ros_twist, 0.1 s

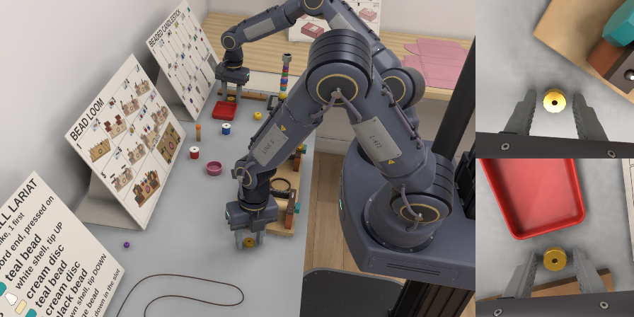R 557 -452 17, 0 0 -100, 98 -21 0, 42. L 389 194 17, 0 0 -100, -88 -48 0, 42. Base. Camera 324 891 813, 11 -78 -62, -98 -18 4

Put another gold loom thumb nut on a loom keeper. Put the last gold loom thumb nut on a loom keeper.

right_twist: {linear: {x: 0.000, y: 0.000, z: 0.000}, angular: {x: 0.00, y: 0.00, z: 0.00}}
right_gripper: {position: 0.002}
left_twist: {linear: {x: -0.004, y: 0.001, z: -0.006}, angular: {x: 0.00, y: 0.00, z: 0.00}}
left_gripper: {position: 0.002}
cmd_vel: {linear: {x: 0.000, y: 0.000}, angular: {z: 0.00}}
